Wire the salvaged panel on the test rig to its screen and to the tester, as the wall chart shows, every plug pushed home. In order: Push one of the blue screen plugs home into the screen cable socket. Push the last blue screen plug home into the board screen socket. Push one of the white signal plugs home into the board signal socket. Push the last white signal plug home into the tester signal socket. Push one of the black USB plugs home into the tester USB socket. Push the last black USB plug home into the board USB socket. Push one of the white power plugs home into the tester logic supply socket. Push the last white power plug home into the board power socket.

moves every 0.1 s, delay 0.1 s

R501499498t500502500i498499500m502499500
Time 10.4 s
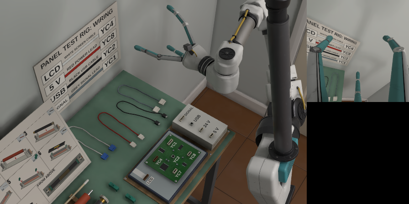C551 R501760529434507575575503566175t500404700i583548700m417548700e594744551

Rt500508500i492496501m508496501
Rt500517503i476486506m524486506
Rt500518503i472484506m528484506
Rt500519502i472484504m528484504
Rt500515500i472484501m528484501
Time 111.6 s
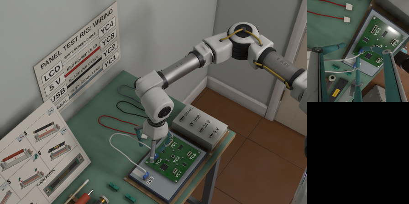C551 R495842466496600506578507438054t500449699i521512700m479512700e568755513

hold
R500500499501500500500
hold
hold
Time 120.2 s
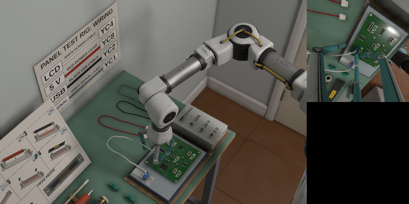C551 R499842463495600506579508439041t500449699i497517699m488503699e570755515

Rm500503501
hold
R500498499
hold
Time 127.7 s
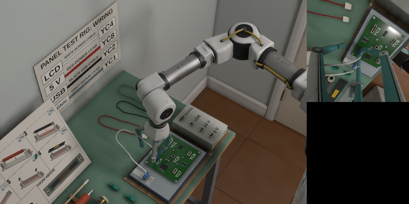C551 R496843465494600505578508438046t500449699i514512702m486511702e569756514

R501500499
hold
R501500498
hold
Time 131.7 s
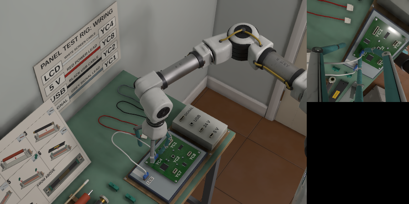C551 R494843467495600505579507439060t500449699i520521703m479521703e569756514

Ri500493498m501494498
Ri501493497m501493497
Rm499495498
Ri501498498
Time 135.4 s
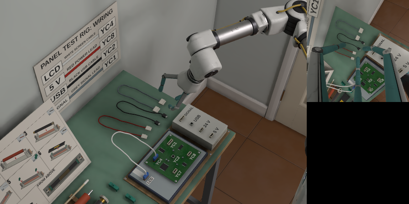C551 R513823511467591526571542444054t500449699i521512700m479512699e615747532

R476513533494496490500
R468518544491495487500
R464522549490494485500
R464525548490494486500
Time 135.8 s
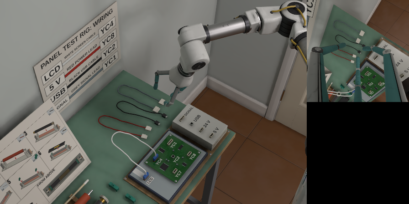C551 R506828521476595518577530444054t500449699i521512700m479512699e607749531

R471531539492495489500
R479534528494496492500
R487532518
R492527511498499497500
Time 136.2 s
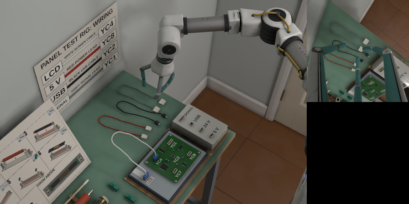C551 R498838533488599508583514447054t500449699i521512700m479512699e595755528

R496517506
hold
R500502500
hold
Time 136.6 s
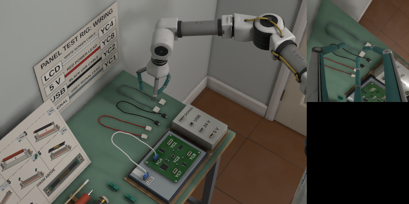C551 R497844535490599506584512447054t500449699i521512700m479512699e592757527

hold
hold
hold
hold
R500498498
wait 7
R499503498
R496509497
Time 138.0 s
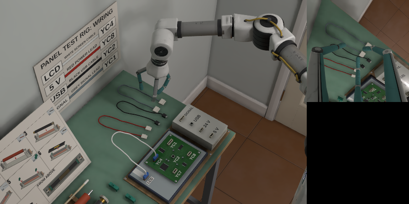C551 R497844535490599506584512447054t500449699i521512700m479512699e592757527

R493517495e489507495
R491522494
R491523495
R493522495
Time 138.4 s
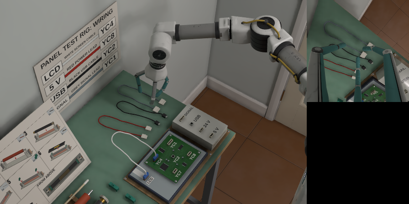C551 R494849534490599506584512447054t500449699i521512700m479512699e589760525

R495518496
R498514498
R499509498
R500507498
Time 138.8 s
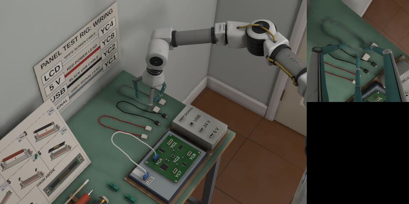C551 R493855533490599506584512447054t500449699i521512700m479512699e587762524

hold
hold
R501499499
hold
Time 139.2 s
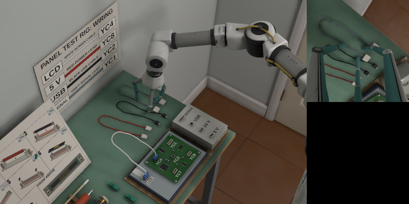C551 R493857533490599506584512447054t500449699i521512699m479512699e587763524

hold
R501498499i501501500
R501497499m499500500
R502496496
R503496492
R505497490
R506498491i500499500m501500500
R504499494500501500500
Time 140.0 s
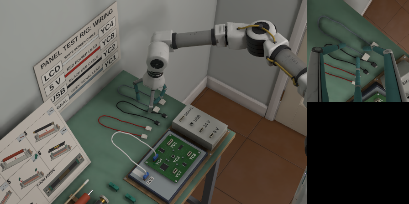C551 R493856532490599506584512447055t500449699i522513699m478512699e588762525

hold
Ri499500500
hold
hold
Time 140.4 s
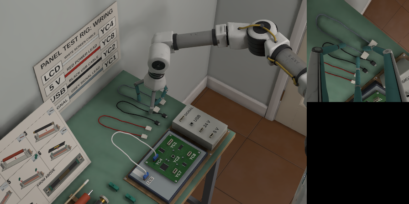C551 R494856531490599506583512446054t500449699i521512699m479512699e588762525

R503499497
R507499495
R508499494
hold
hold
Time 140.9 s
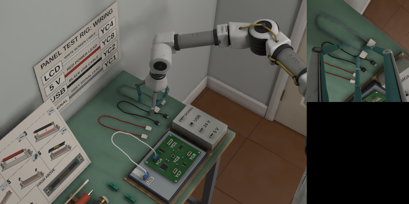C551 R496856530490599506583512446053t500449699i521512699m480511699e590762526

R501499498
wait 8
R500500499
hold
hold
hold
Ri496497501m504498501
hold
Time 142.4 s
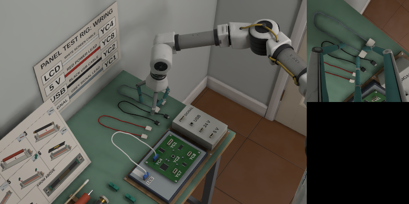C551 R496857530490599506583512446052t500449699i520512700m480511699e590762526

Ri495497501m504498501
Ri494497500m505497501
Ri493497499
Ri492498499
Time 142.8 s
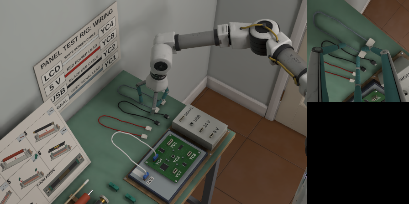C551 R496856529490599506583512446048t500449699i517508701m481511701e590762526

Rm505498500
Ri494500499
Rm506497499
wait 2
R500499500
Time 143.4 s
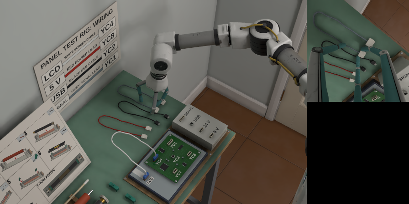C551 R496856529490599506583512446048t500449699i516508701m481511701e590762526

R500497500
R500491500
R501483499501500500500
R501473497
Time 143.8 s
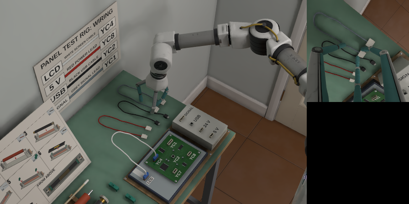C551 R496855530490599506583512446048t500449699i516508701m481509702e590761526

R501464496500501499500
R501458495500502499500
R501454494499503499500
R502452493499503499500
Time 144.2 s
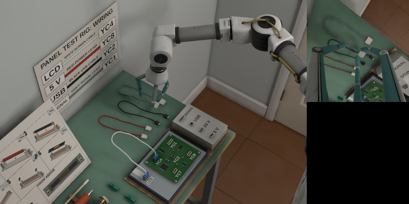C551 R496843529490599506583511445046t500449699i515508701m482509701e591756526

R502452491499502498500
R501453484499503498500
R499454476499503497500
R499456467498504497500
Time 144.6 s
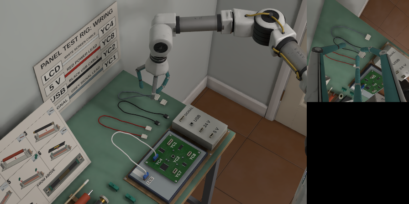C551 R496829525492600505581509442046t500449699i515508701m482509701e591750526

R499459461498504497500
R503469455498505497500
R507479452498505498500
R514492449498505497500e498494499
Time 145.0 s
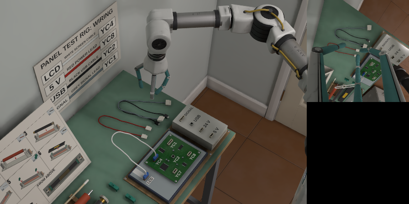C551 R497818512495600503578506438041t500449699i511508700m486508700e588746525

R515499455499504498500e500496499
R512502469
hold
hold
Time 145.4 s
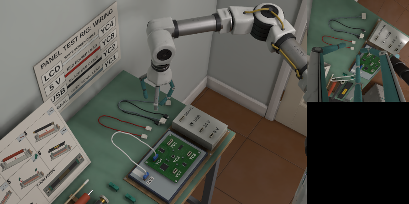C551 R500818501497600503576504435041t500449699i511508700m487508700e588744524

hold
hold
hold
hold
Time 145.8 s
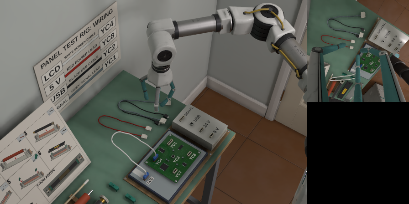C551 R500819501497600503576504435041t500449699i511508700m487508700e588744524

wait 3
Ri506501499m496503499
Ri505501499
Ri506502499m495503499
Ri506504500m495503500
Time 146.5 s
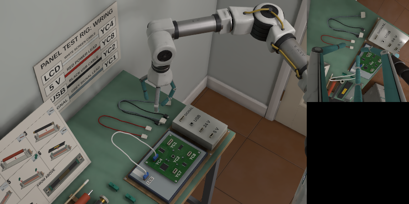C551 R500819501497600503576504435047t500449699i516509699m483510699e588744524

Rm496502500
hold
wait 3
R501505503500498501500
R502512509499496503500
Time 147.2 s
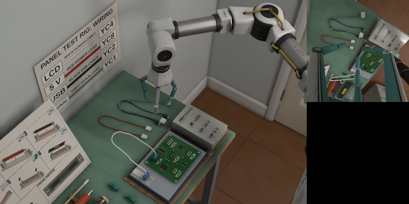C551 R500819501497600503576504435054t500449699i521512699m479512699e588744524

R504523518497494505500
R505532525496492506500
R506537530495490507500
R506540532495489507500
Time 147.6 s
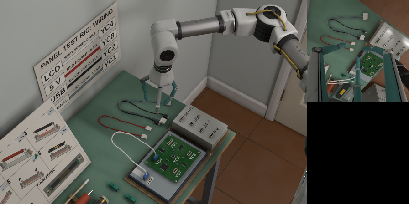C551 R501826507492600499580506440054t500449699i521512699m479512699e594750527

R506541532495489508500
R506540531495489508500
R505535527496491507500
R504527522497493505500
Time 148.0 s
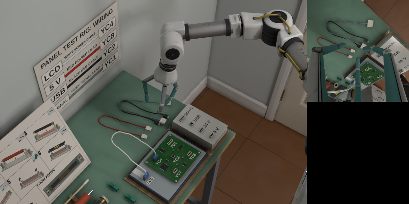C551 R502839516485599492586509450054t500449699i521512699m479512699e602758530

R502516513498495503500
R501508506
R501502501500499501500
hold
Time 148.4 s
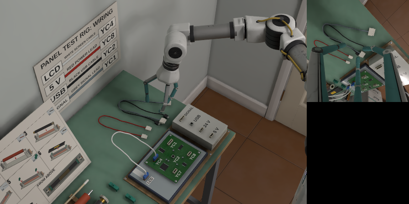C551 R503845521482598489589511455054t500449699i521512699m479512699e604761530

hold
hold
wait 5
R498503494499500501500
R496508490499500502500
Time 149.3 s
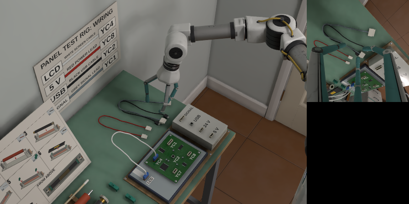C551 R503845521482598489588511455054t500449699i521512699m479512699e604761530

R493513485498500503500
R492516482
R493516484499501502500
R495515488499501502500
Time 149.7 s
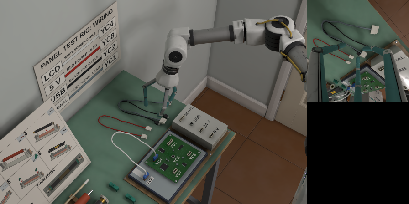C551 R500849517479597487588513454054t500449699i521512699m479512699e603764530

R498513493
R500511496
R503508497
R504505497
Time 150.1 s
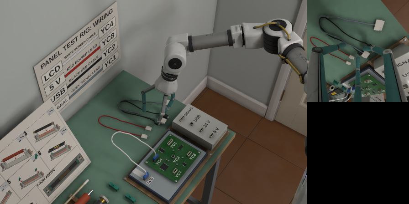C551 R499854515478597487587514454054t500449699i521512699m479512699e603766529

R506503496
R507501496
R506500496i501500501
R505500497i502502501
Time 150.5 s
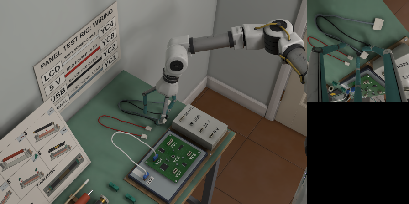C551 R501855514478597487587514453053t500449699i520511699m479512699e604766530

Ri504504502
R502500498i506506502
Ri507507502
Ri508509502
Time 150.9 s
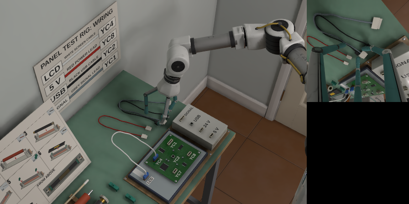C551 R502855514478597487587514454052t500449699i520510699m479512699e605766530

Ri507510502
hold
hold
hold
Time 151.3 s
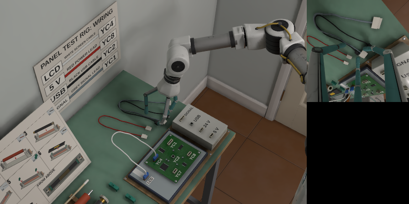C551 R501855514478597487588514454054t500449699i521514699m479512699e605766530

hold
hold
Ri506507502
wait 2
R502499499
hold
Ri506507501
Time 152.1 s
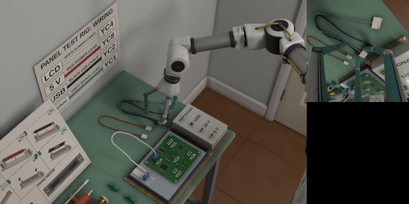C551 R502855514478597487588514454059t500449699i525519701m479512699e605766530

hold
Ri502503500
R500498498
hold
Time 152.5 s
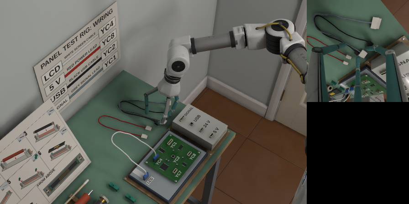C551 R502855514478597487587514454061t500449699i527522701m479512699e605766530

hold
Ri508500499
Ri508498499
Ri507498499
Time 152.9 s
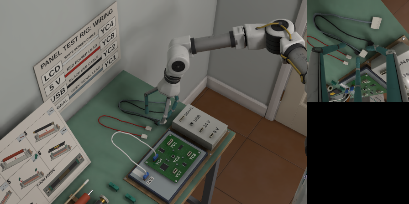C551 R502855514478597487587514454064t500449699i533522700m479512699e605766530

Ri504500499
hold
hold
hold
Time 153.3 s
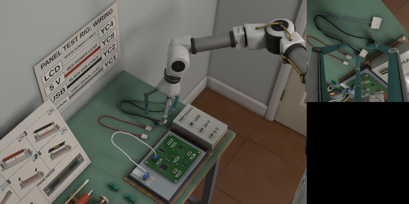C551 R502855514478597487587514454066t500449699i537522699m479512699e605766530

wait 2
R501496499
R501494498501499499500
R502494497506498497500e492490499
R503496494512497494500
R503498493516496492500
